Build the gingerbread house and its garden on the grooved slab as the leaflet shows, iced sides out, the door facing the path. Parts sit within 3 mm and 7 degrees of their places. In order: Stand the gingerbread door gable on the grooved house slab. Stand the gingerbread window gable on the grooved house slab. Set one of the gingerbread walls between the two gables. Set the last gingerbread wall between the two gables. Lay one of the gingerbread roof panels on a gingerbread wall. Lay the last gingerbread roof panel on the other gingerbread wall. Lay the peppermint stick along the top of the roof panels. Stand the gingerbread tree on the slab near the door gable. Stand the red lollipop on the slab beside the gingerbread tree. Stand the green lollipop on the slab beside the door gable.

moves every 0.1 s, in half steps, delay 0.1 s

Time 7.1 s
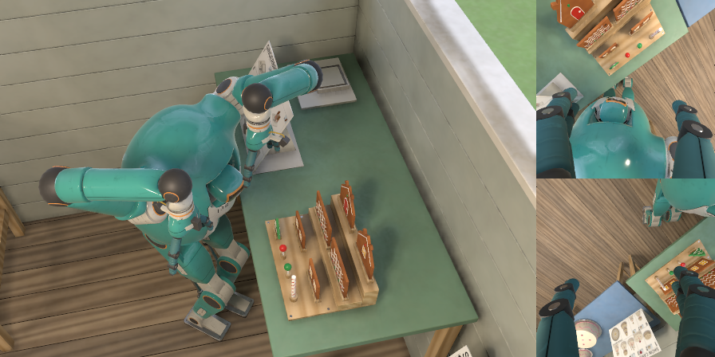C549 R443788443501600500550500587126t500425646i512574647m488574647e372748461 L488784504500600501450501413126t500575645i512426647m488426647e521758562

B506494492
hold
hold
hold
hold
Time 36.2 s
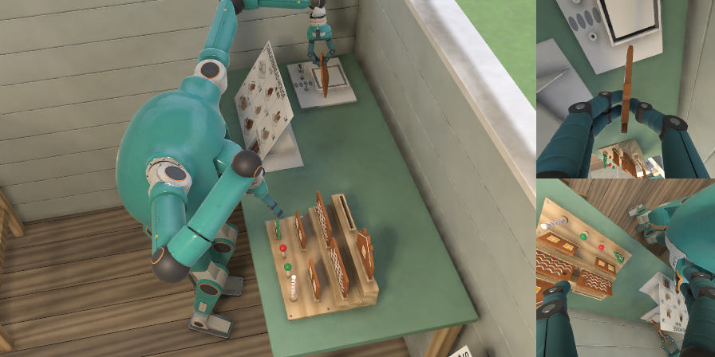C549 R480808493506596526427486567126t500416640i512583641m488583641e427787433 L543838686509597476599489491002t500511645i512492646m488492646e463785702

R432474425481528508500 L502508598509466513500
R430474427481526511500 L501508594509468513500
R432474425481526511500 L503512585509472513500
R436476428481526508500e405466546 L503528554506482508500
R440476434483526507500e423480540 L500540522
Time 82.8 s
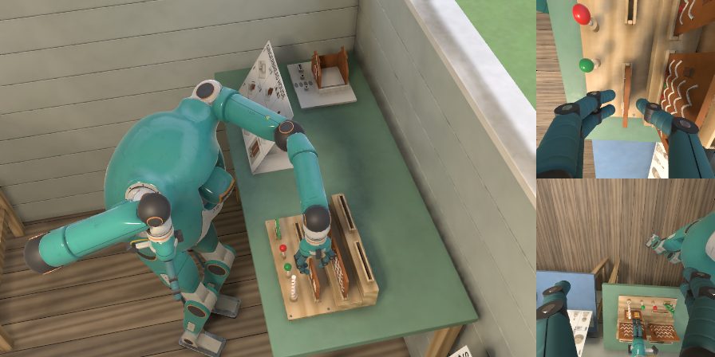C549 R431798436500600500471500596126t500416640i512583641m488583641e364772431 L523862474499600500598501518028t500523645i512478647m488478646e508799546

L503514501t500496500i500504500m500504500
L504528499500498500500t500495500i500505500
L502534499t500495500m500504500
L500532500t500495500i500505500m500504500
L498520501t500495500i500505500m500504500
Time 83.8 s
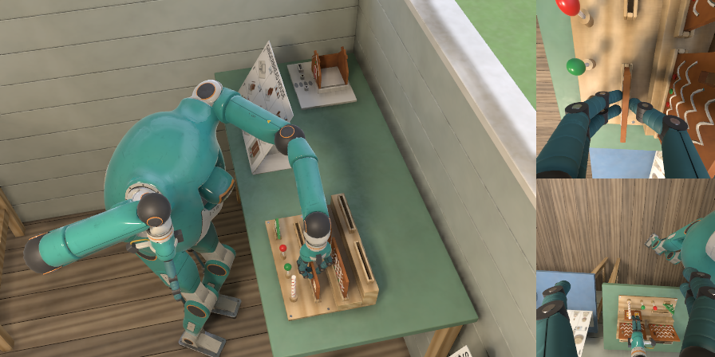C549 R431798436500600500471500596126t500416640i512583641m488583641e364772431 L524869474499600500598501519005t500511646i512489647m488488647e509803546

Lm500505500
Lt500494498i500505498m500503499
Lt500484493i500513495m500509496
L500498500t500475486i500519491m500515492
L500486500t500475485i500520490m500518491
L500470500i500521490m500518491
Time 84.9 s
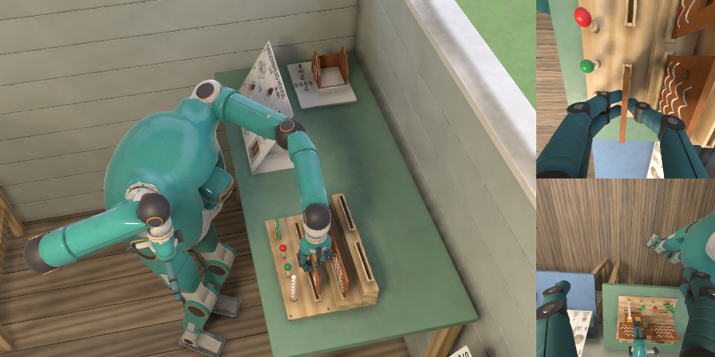C549 R431798436500600500471500596126t500416640i512583641m488583641e364772431 L523859476499600500598501518001t500509645i512490647m488490646e511795551

L476476585
L472484601e545466600
L474490607e537470603
L481490607501492502500
L489486607502484503500
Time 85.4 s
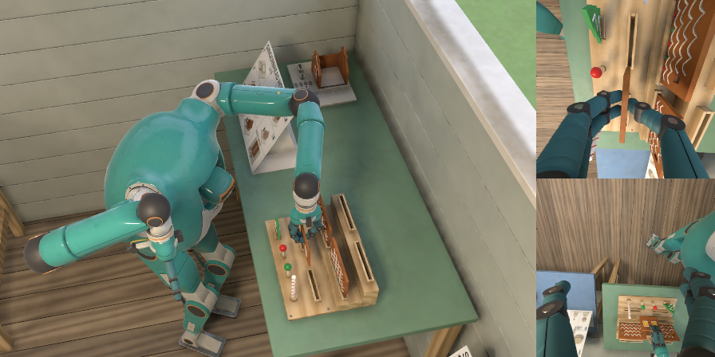C549 R431798436500600500471500596126t500416640i512583641m488583641e364772431 L517853501500600499598500519001t500509645i512490647m488490646e522787578

L494482608502480503500
L495480610501478502500
L495482610501476502500
L495482610503476501500
L497484609503478501500
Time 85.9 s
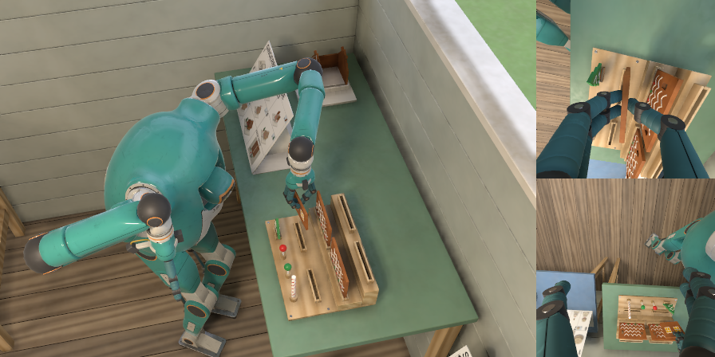C549 R431798436500600500471500596126t500416640i512583641m488583641e364772431 L515848530500600500592501538001t500509645i512490647m488490646e523782608

L501484608501478502500
L509482608501478502500e461486609
L517480607501478502500
L535476600501476502500
L546474595503474501500
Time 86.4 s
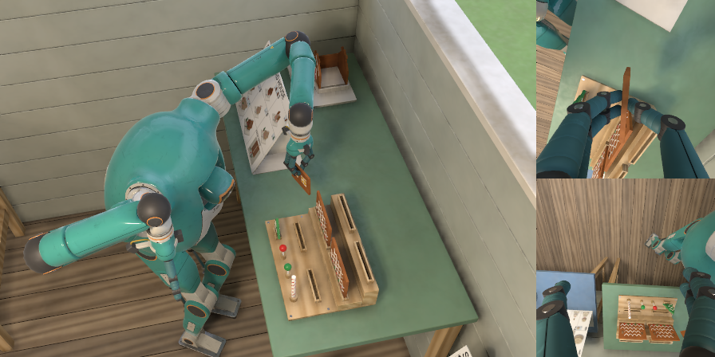C549 R431798436500600500471500596126t500416640i512583641m488583641e364772431 L518843560499600500582501557001t500509645i512490647m488490646e512780637

L552474593503474501500
L552476593502476499500
L547476597500476500500
L542478600500476500500m500519490
L536482602502474499500
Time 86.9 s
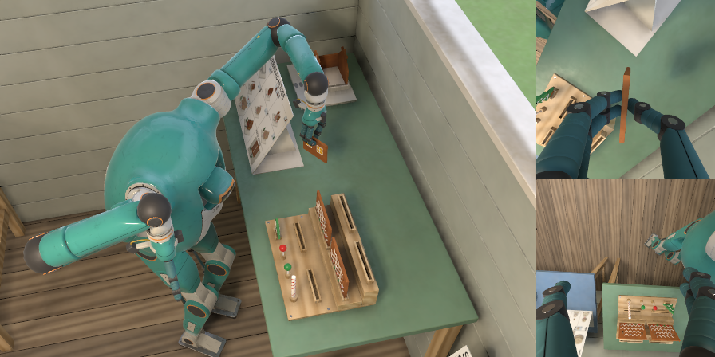C549 R431798436500600500471500596126t500416640i512583641m488583641e364772431 L531836586499600500566501575001t500509645i512490647m488490646e498782655

L532484604503474501500
L528486605503476501500
L526490606502476499500
L525494607502474499500
L521496609502474499500
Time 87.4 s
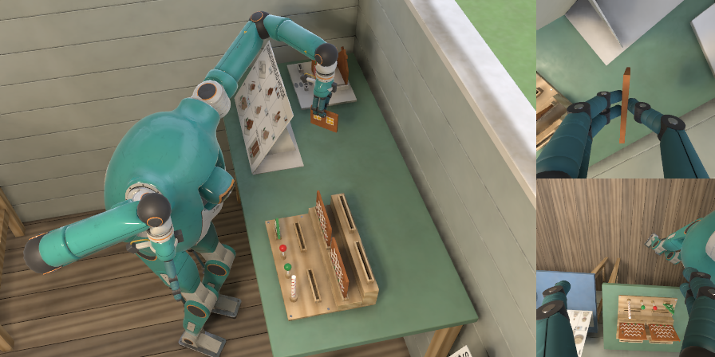C549 R431798436500600500471500596126t500416640i512583641m488583641e364772431 L540833615499600500546500589001t500509645i512490647m488490646e485784666

L520496607502476499500
L520498607502476499500
L520500607502474499500
L520502607502474499500
L520502607500476500500
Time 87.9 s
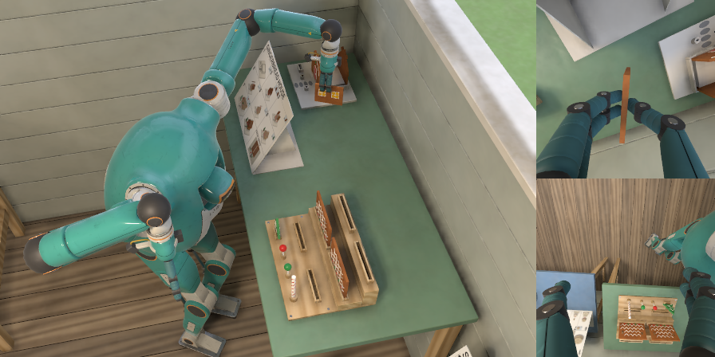C549 R431798436500600500471500596126t500416640i512583641m488583641e364772431 L546832645499600501523500597001t500509645i512490647m488490646e476785670

L520502607500476500500
L521502609503474501500
L521502609503476501500
L522504606502478499500
L521506605503476498500
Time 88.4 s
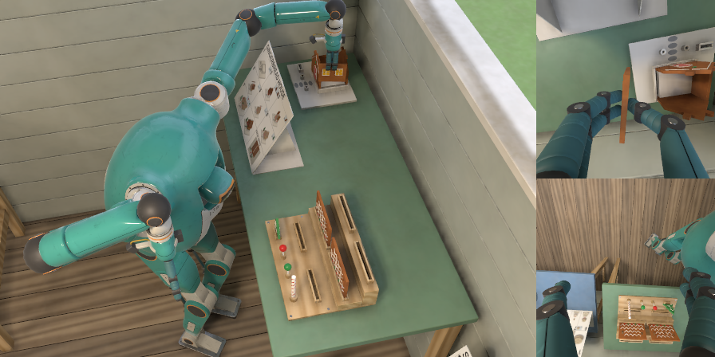C549 R431798436500600500471500596126t500416640i512583641m488583641e364772431 L551833675498600500500500600001t500509645i512490647m488490646e479785669

L519520599503476498500
L517534588502478499500e544512479
L511546555502486499500e531506486
L507544522e511506498
L502528503
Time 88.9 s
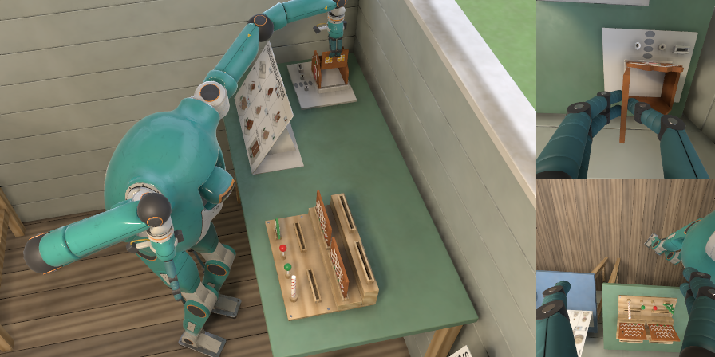C549 R432798436500600500471500596126t500416640i512583641m488583641e364772431 L555841696499600501483499598001t500509645i512490647m488490646e488788666

L500510500
hold
hold
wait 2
L501500497
hold
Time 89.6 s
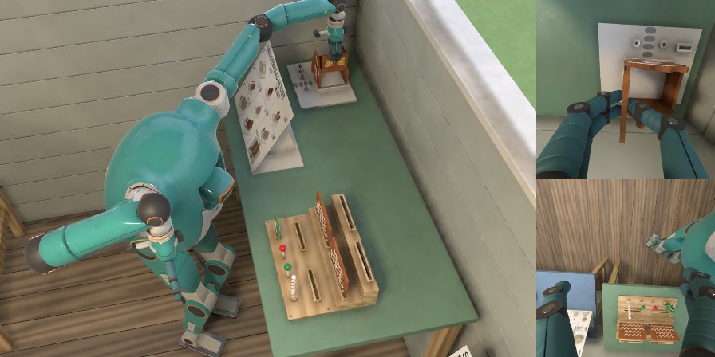C549 R431798436500600500471500596126t500416640i512583641m488583641e364772431 L555844696499600501483499599001t500509645i512490647m488490646e487788666

L502498499
hold
hold
hold
L500500500498498501500
L499500503496498501500
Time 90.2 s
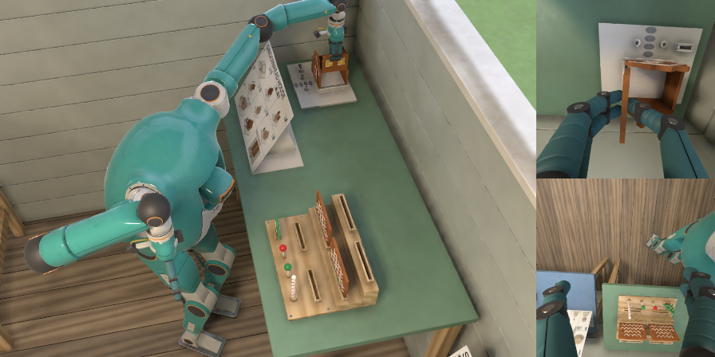C549 R431798436500600500471500596126t500416640i512583641m488583641e364772431 L556844696499600501483499598001t500509645i512490647m488490646e488788666

L499500503494500499500
L499500503494498499500
L499500503494498499500
L499500503494500499500
L500506500496500501500
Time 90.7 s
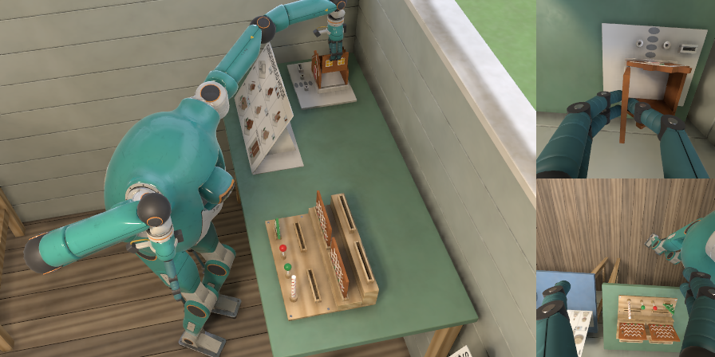C549 R431798436500600500471500596126t500416640i512583641m488583641e364772431 L555844697500600496481504598001t500509645i512490647m488490646e490789665

L500512500
L500514500
L500516500
L500522500t500478488
L500528500
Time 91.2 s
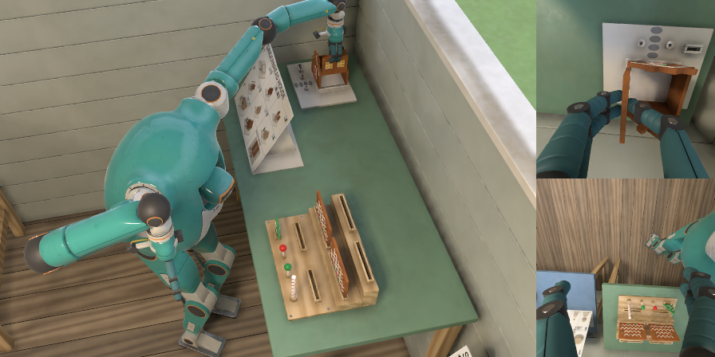C549 R431798436500600500471500596126t500416640i512583641m488583641e364772431 L555847697499600494481505598001t500509645i512490647m488490646e490790665

L500538500
L498546501
L500546500
L500540500
L502524499
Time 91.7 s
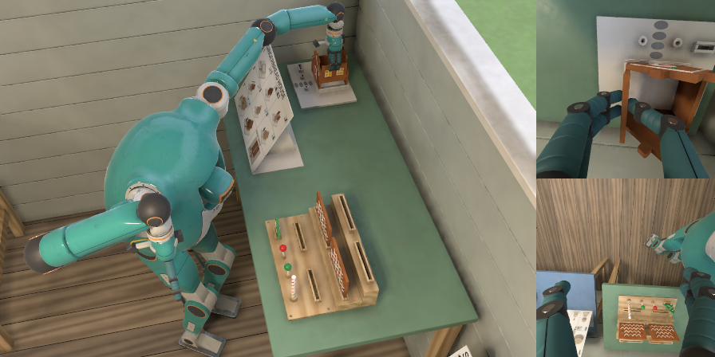C549 R431798436500600500471500596126t500416640i512583641m488583641e364772431 L555859697499600494481505598001t500509645i512490647m488490646e490793666

hold
hold
hold
L499504503
L499510503499500498500
L500514500
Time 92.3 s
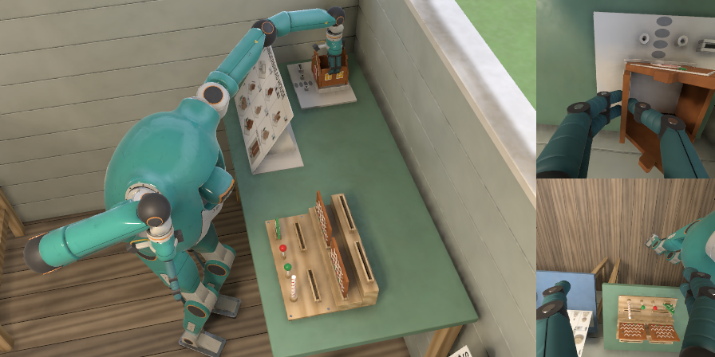C549 R431798436500600500471500596126t500416640i512583641m488583641e364772431 L555861697499600494481506598001t500509645i512490647m488490646e490793666

L500512500
L500514500
L500518500
L500522500
L500522500
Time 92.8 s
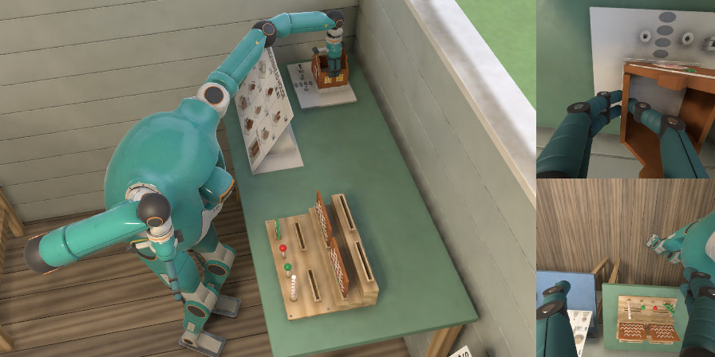C549 R431798436500600500471500596126t500416640i512583641m488583641e364772431 L555866697500600494481506598001t500509645i512490647m488490646e491795666

hold
L500504500
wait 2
Lt500483492i500516493m500515493
L500502500t500494498i500506498m500505498
Lt500501500i500499500m500499500
L500496500t500502500i500498500m500498500
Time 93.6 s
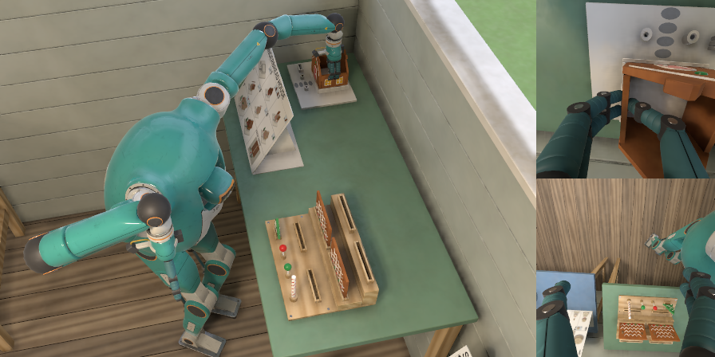C549 R431798436500600500471500596126t500416640i512583641m488583641e364772431 L555868697500600494481506598003t500510645i512490647m488489646e491795666

L500482500t500503500i500497500m500497500
L500466500t500504499i500496499m500496499
L498450494t500512499i500490499m500490500
L498444479499504498500t500510500i500491500m500492500
L496454445499514498500
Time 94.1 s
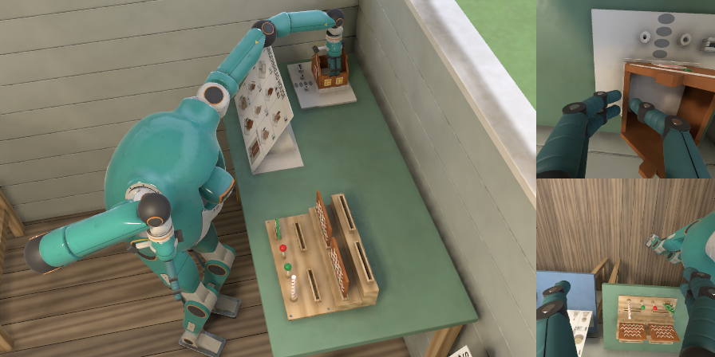C549 R431798436500600500471500596126t500416640i512583641m488583641e364772431 L555859696500600494482506598019t500518645i512483646m488482646e488792667

L495470411499520498500
L494484395499522498500
L495496390499520498500
L495500390498520497500
L495498390498522497500
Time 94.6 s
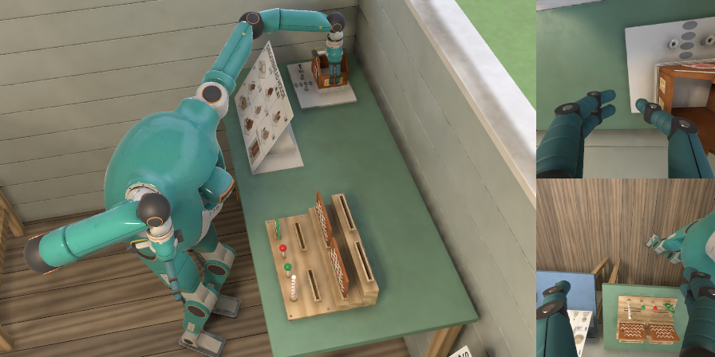C549 R431798436500600500471500596126t500416640i512583641m488583641e364772431 L554854671501600494500506600027t500523645i512478647m488479646e478787670

L494494388498524497500
L494494388499524498500
L495494390497522499500
L495494390496522498500
L495494390498522497500
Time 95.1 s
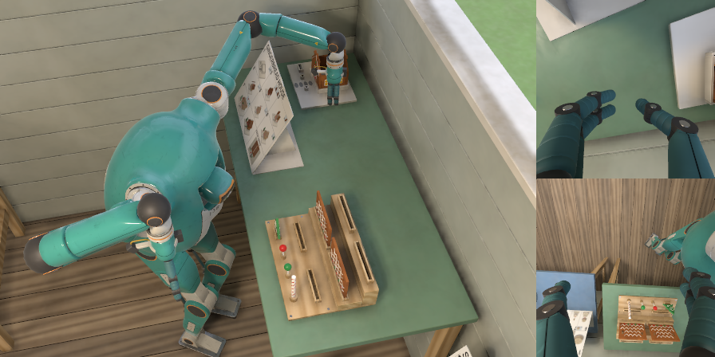C549 R431798436500600500471500596126t500416640i512583641m488583641e364772431 L552852640502600492522507597027t500523645i512478647m488479646e481786669

L495492390499522498500
L495492390499522498500e541496475
L496492391498522497500
L495488390498522497500
L493492391499522498500
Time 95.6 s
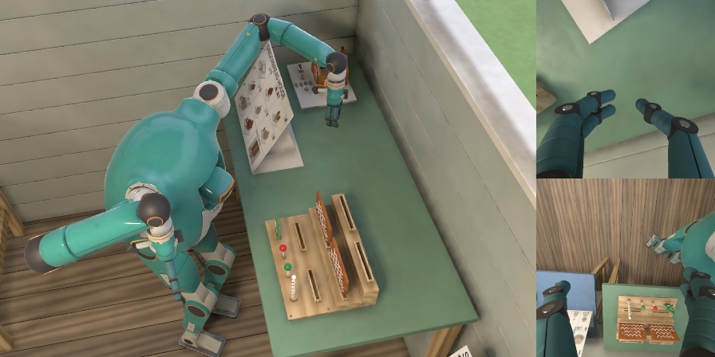C549 R431798436500600500471500596126t500416640i512583641m488583641e364772431 L550850610504599491542507590027t500523645i512478647m488479646e492786662

L495492390499524498500
L495492390498524497500
L493490391498522497500
L493490391498522497500e554492437
L496492391499522498500
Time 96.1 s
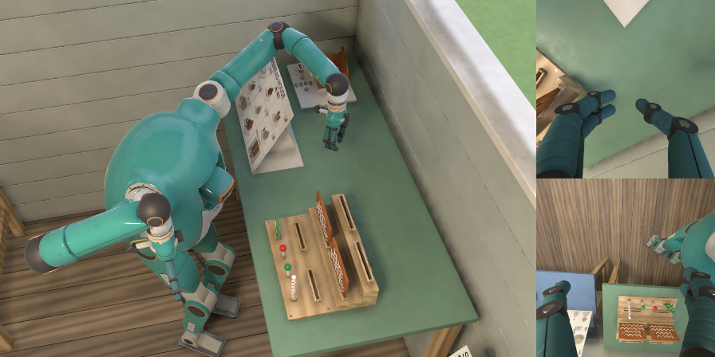C549 R431798436500600499471501596126t500416640i512583641m488583641e364772431 L548848579504599489561507579027t500523645i512478647m488479646e508785647

L495490390499522498500
L495492390498522497500
L495490390498522497500
L493490391498522497500
L493490391498522497500e530494409
